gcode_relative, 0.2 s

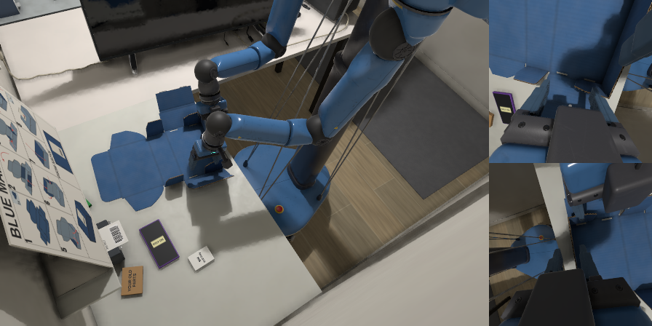R 411 7 909, -2 47 -88, 100 3 0, 35. L 486 95 887, 17 -8 -98, -99 -5 -16, 78. Base. Camera 685 654 1877, -28 -44 -85, -92 38 11

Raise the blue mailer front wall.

T1 G91 G1 X-0.1 Y2.5 Z-4.6
T2 G91 G1 X0.0 Y0.0 Z0.0 A0.0 B0.0 C0.0 S78.8
